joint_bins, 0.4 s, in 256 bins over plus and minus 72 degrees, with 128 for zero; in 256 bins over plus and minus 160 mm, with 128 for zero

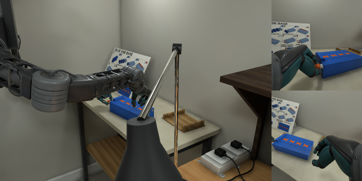R joints 72 54 -81 91 90 -43 19, 609 -184 144, -14 35 -93, 93 36 0, 20, tips 15 29 124, 24 64 125, 6 64 125, -10 40 66. L joints -3 22 -28 115 -20 -42 81, 532 103 54, 50 -47 -73, -86 -39 -34, 8, tips 15 -30 124, 16 -61 125, 7 -44 70, -10 -41 62. Torso joints 428. Base. Camera 271 -1178 595, 29 89 -34, 95 -31 0

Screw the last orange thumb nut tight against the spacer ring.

128 128 128 128 128 128 128 55 128 128 128 128 128 128 128 128 128 128 128 128 117 113 136 123 94 151 131 26 127 142 132 126 116 131 128 128 130 128 128 130 129 128 128 128
